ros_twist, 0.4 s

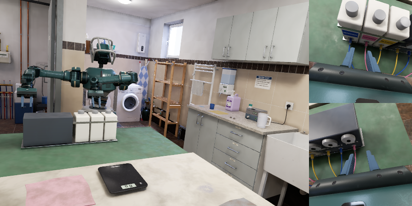R 560 -482 1060, 62 10 -77, 18 -98 1, 34. L 484 -48 1059, 61 10 -79, 16 -99 0, 34. Base. Camera 2071 -149 1405, -93 32 -18, 30 95 10

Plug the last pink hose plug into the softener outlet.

right_twist: {linear: {x: 0.005, y: 0.001, z: 0.000}, angular: {x: 0.00, y: 0.00, z: 0.00}}
right_gripper: {position: 0.034}
left_twist: {linear: {x: 0.005, y: 0.001, z: 0.000}, angular: {x: 0.00, y: 0.00, z: 0.00}}
left_gripper: {position: 0.034}
cmd_vel: {linear: {x: 0.000, y: 0.000}, angular: {z: 0.000}}
